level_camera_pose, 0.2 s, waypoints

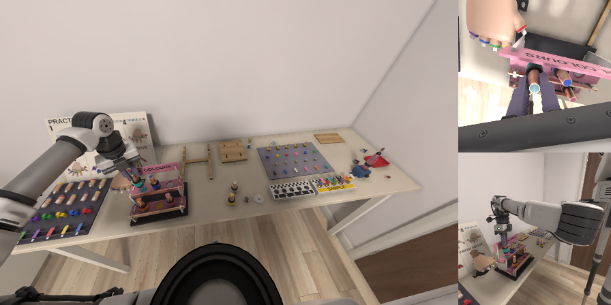R -351 454 336, 1 100 1, 79 -1 61, 17. Base. Head -10 45. Camera 628, 0 71 71, 100 0 0
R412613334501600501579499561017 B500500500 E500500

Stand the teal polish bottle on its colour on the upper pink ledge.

R412617334500600501579499561012 E499500
